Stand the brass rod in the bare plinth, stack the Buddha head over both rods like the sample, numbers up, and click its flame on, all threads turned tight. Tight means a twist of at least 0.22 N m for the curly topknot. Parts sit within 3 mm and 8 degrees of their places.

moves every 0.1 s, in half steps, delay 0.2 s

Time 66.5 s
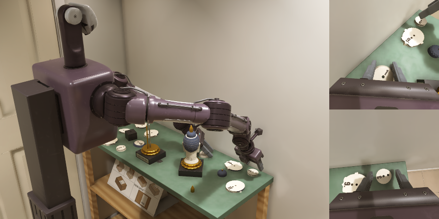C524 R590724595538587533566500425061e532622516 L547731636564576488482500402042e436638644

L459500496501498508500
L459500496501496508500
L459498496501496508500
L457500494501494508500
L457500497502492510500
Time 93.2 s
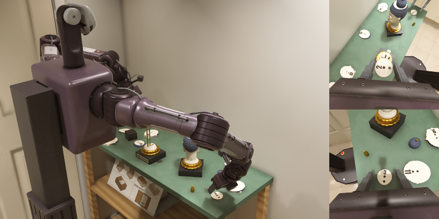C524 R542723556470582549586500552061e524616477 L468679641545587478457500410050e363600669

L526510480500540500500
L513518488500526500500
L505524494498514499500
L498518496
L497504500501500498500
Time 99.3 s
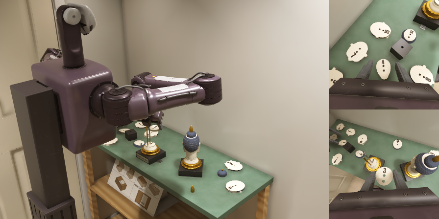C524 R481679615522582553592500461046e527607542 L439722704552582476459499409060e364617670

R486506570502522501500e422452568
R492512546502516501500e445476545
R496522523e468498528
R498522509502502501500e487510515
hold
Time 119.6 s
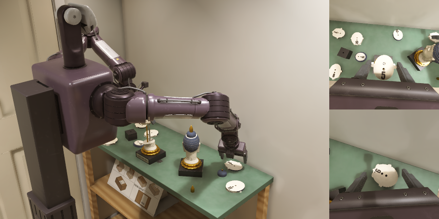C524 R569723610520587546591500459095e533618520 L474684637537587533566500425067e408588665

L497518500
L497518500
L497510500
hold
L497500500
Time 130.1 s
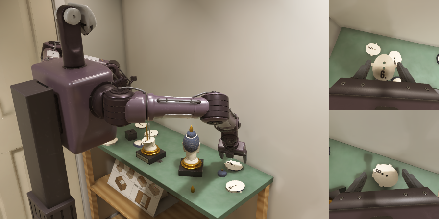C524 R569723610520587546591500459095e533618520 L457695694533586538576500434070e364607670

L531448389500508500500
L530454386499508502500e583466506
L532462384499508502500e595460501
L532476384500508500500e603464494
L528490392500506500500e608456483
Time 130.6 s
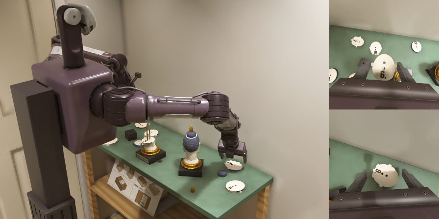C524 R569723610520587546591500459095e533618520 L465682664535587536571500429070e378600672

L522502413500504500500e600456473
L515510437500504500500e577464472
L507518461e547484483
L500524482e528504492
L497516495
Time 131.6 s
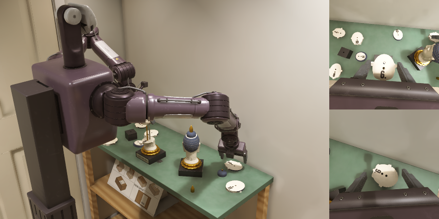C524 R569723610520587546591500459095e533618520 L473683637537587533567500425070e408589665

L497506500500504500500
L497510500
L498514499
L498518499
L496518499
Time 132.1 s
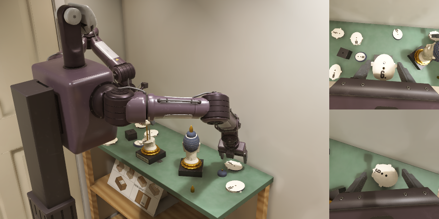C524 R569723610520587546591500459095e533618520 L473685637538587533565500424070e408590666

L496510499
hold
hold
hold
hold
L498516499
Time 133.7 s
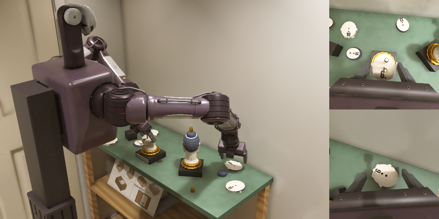C524 R569723610520586546591500459095e533618520 L473707637537587533566500425070e414603666

L497500500500498500514
hold
hold
hold
hold
L498498499
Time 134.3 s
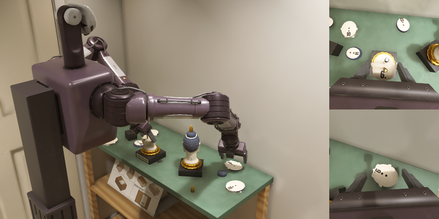C524 R569723610520586546591500459095e533618520 L473707637537587533567500425070e414604666

L495496496
L485484487
L473468476
L457454468
L444448470500500500503
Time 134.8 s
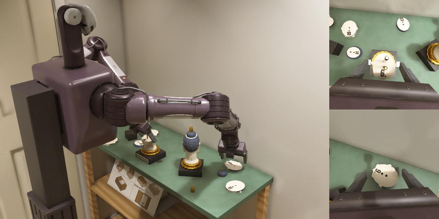C524 R569723610520587546591500459095e533618520 L472706635537587533567500425084e414603666

L437462511500502500500
L436482561500504500504e364486538
L441500592500504500500e321500532
L449510601500504500500e309522512
L461516606500506500500e318546490
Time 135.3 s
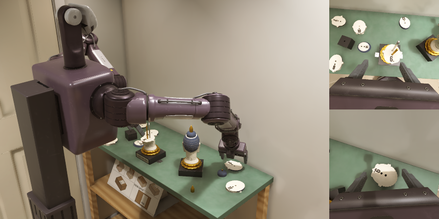C524 R570723609520586546591500459095e533618520 L458696636537587533565500424088e399598670

L474518612500506500500e346560472
L486524620500506500500e393556468
L497528622501506498503e443538480
L510530620e494516498
L521532616500504500504e528508511
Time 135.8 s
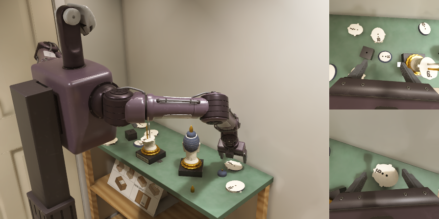C524 R569723610520586546591500459095e533618520 L449701667539587530562500421088e355609667

L525534615500506500500e545504518
L525534612502506501500
L526530610503506500500
L526530605501506498500
L521532585
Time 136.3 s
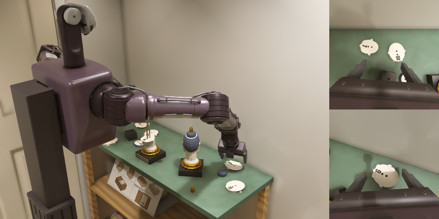C524 R569723610520587546591500459095e533618520 L454711700540587529558500419092e361612669

L517534560500502500500
L511534533
L505532512
L502522501
hold
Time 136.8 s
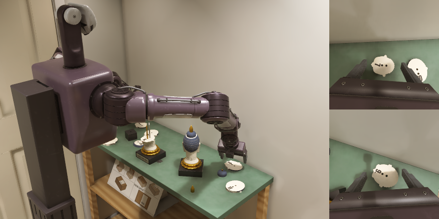C524 R569723610520587546591500459095e533618520 L459720722542587527555500417092e375617672

hold
hold
hold
L500516497
L500532497
L498534496500502500500
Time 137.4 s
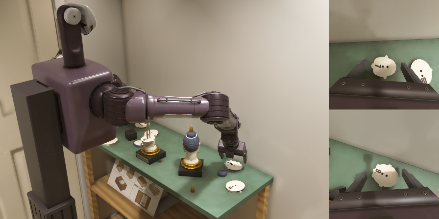C524 R569723610520587546591500459095e533618520 L459723722542587527555500417092e377618672

L500528497
L497516497
hold
hold
L500498497500500500493
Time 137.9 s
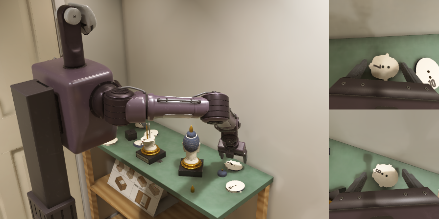C524 R569723610520587546591500459095e533618520 L459731722542587527555500416092e380622672

hold
hold
hold
L500498497501500498493
hold
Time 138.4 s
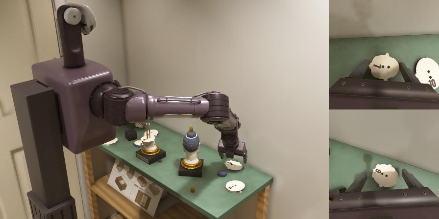C524 R569723610520587546591500459095e533618520 L459731722542587527555500416085e380622672

L497498497500500500493
hold
L498498499
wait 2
L500474497500496500500
L499450492500490500500e492472503
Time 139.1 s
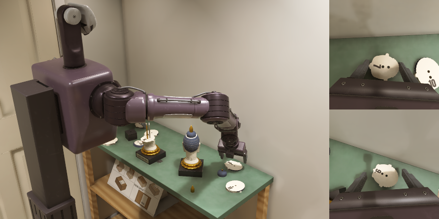C524 R569723610520587546591500459095e533618520 L459731722542587527555500416080e380623672

L504430471500478500500
L508420446500464500500
L510420421502450501500
L513426403500442503500
L516430397499440502500
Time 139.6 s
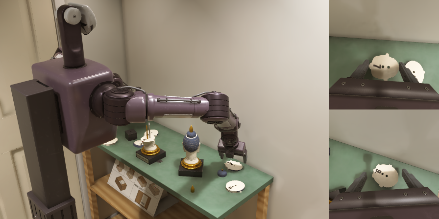C524 R569723610520587546591500459095e533618520 L460718716537586534568499427080e374615672

L516430397499438502500e583484506
L514430398500438503500e611480501
L514430398502440501500e625470490
L514434396500442500500e643422470
L511436399500442503500e648380443
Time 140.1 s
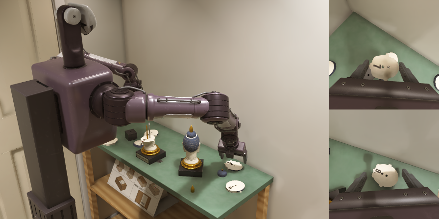C524 R569723610520587546591500459095e533618520 L464699690513587548597500474080e387610673

L510434397500442503500e636370417
L507442392500438503500e619394400
L509456386500438503500e605424395
L512474383499440502500e590448393
L510492397500448500500e571470406
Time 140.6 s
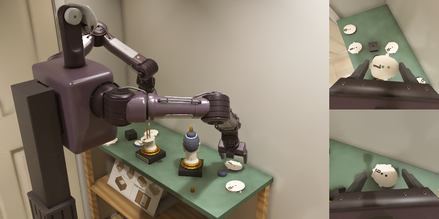C524 R570723610520587546591500459095e533618520 L467682662486587548596500528080e422583656

L508506417500460500500e553488427
L505518446497474500500e538498448
L501526472497488500500e526504464
L498520490498496499500e516504479
hold
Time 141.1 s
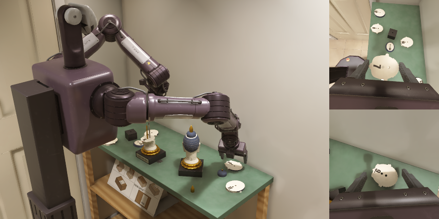C524 R570723610520586546591500459095e533618520 L470680638467586538576500565080e439575634

L497500497
hold
hold
hold
L496498502
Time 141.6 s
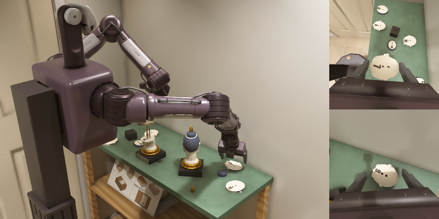C524 R569723610520586546591500459095e533618520 L471683636467587537575500566080e440575632

L495500503
hold
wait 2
L497500500
L497504500500502500500
L496510502
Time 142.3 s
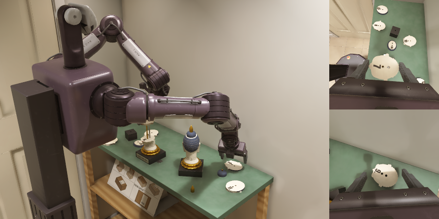C524 R570723610520587546591500459095e533618520 L470683636467587537575500566080e440575632

L496516502
L497518500
L497518497
L496510499
hold
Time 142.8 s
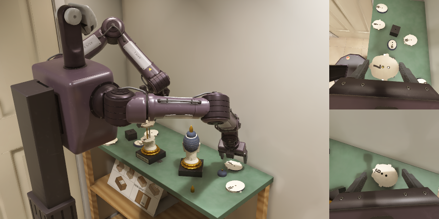C524 R570723610520587546591500459095e533618520 L470687637467587537575500566080e441577632

L497500500
hold
L497502500
L496522499
L496544499500498500500
L497558500
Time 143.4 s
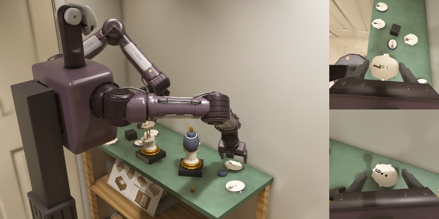C524 R570723610520586546591500459095e533618520 L470689637467587537575500566080e442578632

L497562500
L497550500
L497532500
L497514500
hold
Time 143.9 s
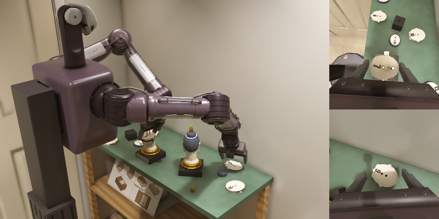C524 R570723610520587546591500459095e533618520 L470704637466587537575500566080e447589632

hold
hold
L497500500500498500513
hold
hold
hold
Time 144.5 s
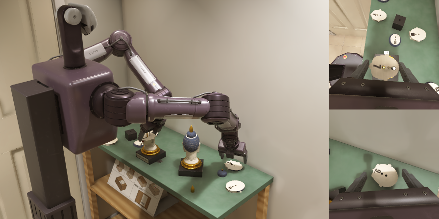C524 R570723610520586546591500459095e533618520 L470705637466586537574500567080e447590632

hold
hold
L500488494
L509472487e503484484
L513454482498504499500e499468480
L509436484498512499500
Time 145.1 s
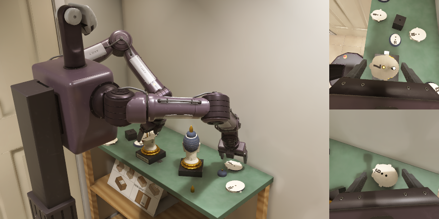C524 R570723610520587546591500459095e533618520 L471704636466587537574500567093e447590632

L483436507497524497500
L446454546495540496500
L420470571493552496500
L412476577490556496500e390456584
L414476574491556498497e375466582
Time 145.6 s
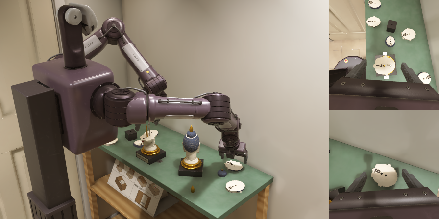C524 R570723609520586546591501459095e533618520 L468690638475588541586500552093e439576635

L416478572491554498500e361468565
L424486563493550499500e357486558
L435498550493546499500e356532565
L446508543493542502500e352570570
L449520543493540502500e347600557
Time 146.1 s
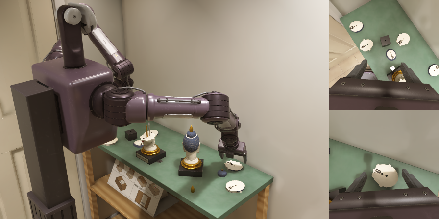C524 R569723610520587546591500459095e533618520 L446685658499592540600500502090e403566655

L449536540495542503500e349614536
L449548538495546503500e356626510
L451570535495552503500e373624488
L453588533493554505500e395610472
L457594529493552505500e431574469
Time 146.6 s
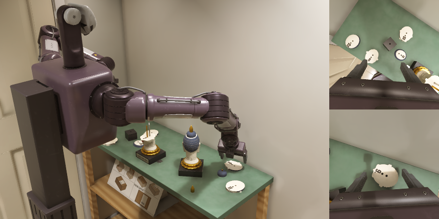C524 R569723610520587546591500459095e533618520 L432692669512594530592500462090e360593666

L462590525495548503500e463540478
Re498504506 L476574519497534503500e493522496
L485558511499522502500e510510506
L493546502e516504509
L498532499500504500500e516508509
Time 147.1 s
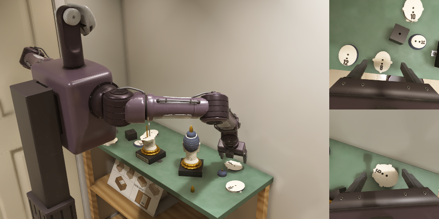C524 R569723610520587546591500459095e533619520 L422716677519596518568500426090e343612661

L498516496500502500500e513504509
Le507500504
hold
hold
hold
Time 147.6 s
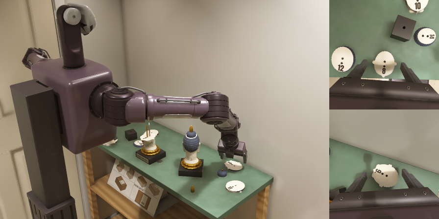C524 R569723610520587546591500459095e533619520 L421724678520597516563500423090e345613662

hold
L500498497
L501498496
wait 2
L500500497
L500514497
L498530499
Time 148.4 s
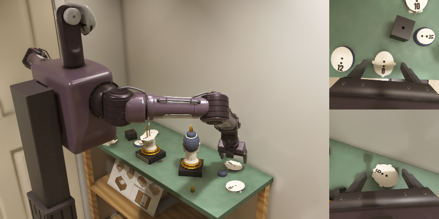C524 R569723610520587546591500459095e533619520 L421724678520597516563500423090e345613662

L498536499e521512510
L500530497e516520506
L498516496e509510505
L498502499
hold
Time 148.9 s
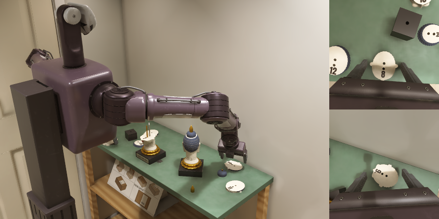C524 R569723610520587546591500459095e533619520 L421731677520597516563500423090e349616664

L500500497500500500493
hold
hold
hold
L498498499500500500493
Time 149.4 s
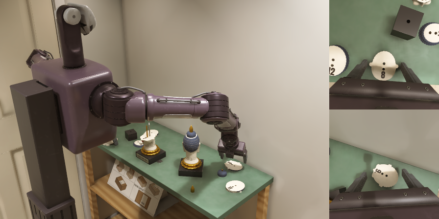C524 R569723610520587546591500459095e533619520 L421732677520597516563500423090e349616664

hold
L498498499500500500493
hold
hold
hold
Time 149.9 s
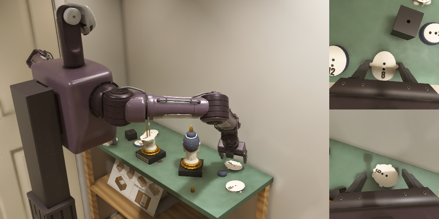C524 R569723610520587546591500459095e533619520 L421732677520597516563500423076e349616664

L500476497500500500493
L504452495500500500504
L517430483
L533416471
L551412460502498501500
L566414449
